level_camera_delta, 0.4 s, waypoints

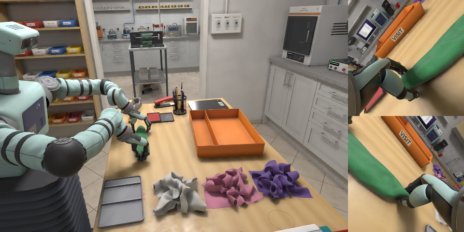R -146 525 760, -2 100 -1, 99 2 13, 1, tips 13 30 105, 17 44 106, 4 43 106. L -177 521 981, -1 100 0, -99 -1 -13, 50, tips 12 -8 105, 18 -71 106, 3 -71 105. Base. Camera 1448, -1 41 91, 100 3 0

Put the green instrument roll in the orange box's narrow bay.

R499501500500499500499t500513496i499492497m501496498 L502498500501499500501t500501500i500499500m500500500 B500500500
